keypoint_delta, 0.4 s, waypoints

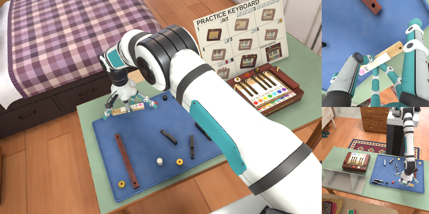R -232 762 643, 0 100 0, -18 0 98, 20, tips 0 -18 147, 104 -34 137, 10 15 146, -10 15 147, -103 -34 137. Base. Camera 826, -10 77 63, 99 13 0

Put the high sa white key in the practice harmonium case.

R599468510492500515507500487t500507497i495501503m499495498r501495498l508503505 B500500500
